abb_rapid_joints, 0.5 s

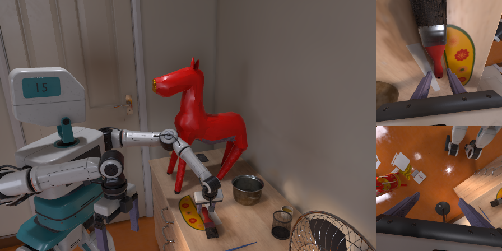R joints 129 34 -115 74 -60 98 -145, 516 -241 322, 0 0 -100, 0 100 0, 128. L joints 92 27 -125 56 -82 90 -26, 514 379 17, -30 39 -87, -79 -61 0, 49. Torso joints 264. Camera 1031 -807 980, -42 83 -37, 89 45 -1
T_ROB_R: MoveAbsJ [128.8,33.7,-114.5,73.8,-59.5,97.9,-144.7], vmax, fine, tool0;
T_ROB_R: g_MoveTo 128.0;
T_ROB_L: MoveAbsJ [92.4,27.1,-125.1,56.3,-81.7,90.0,-25.6], vmax, fine, tool0;
T_ROB_L: g_MoveTo 48.8;
Set_torso [263.6];

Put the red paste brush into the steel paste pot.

T_ROB_L: MoveAbsJ [92.5,27.1,-125.2,56.4,-81.8,90.0,-25.6], vmax, fine, tool0;
T_ROB_L: g_MoveTo 40.8;
